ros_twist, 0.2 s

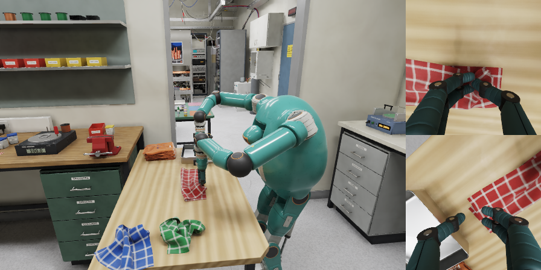R 409 -177 106, 0 9 -100, 57 82 7, 29, tips 0 -24 146, 12 23 147, -12 23 147. L 427 67 58, 0 -4 -100, 3 100 -4, 0, tips 0 5 142, 12 -6 144, -12 -5 144. Base. Camera 526 1110 668, -10 -94 -32, -99 11 -2

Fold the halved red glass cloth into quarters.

right_twist: {linear: {x: 0.000, y: 0.000, z: 0.000}, angular: {x: 0.00, y: 0.00, z: 0.00}}
right_gripper: {position: 0.029}
right_thumb: {thumb_x: 0.000, thumb_y: 0.000, thumb_z: 0.000}
right_index: {index_x: 0.000, index_y: 0.000, index_z: 0.000}
right_middle: {middle_x: 0.000, middle_y: 0.000, middle_z: 0.000}
left_twist: {linear: {x: 0.067, y: 0.011, z: 0.034}, angular: {x: 0.00, y: 0.00, z: 0.00}}
left_gripper: {position: 0.000}
left_thumb: {thumb_x: 0.000, thumb_y: 0.000, thumb_z: 0.000}
left_index: {index_x: 0.000, index_y: 0.000, index_z: 0.000}
left_middle: {middle_x: 0.000, middle_y: 0.000, middle_z: 0.000}
cmd_vel: {linear: {x: 0.000, y: 0.000}, angular: {z: 0.00}}
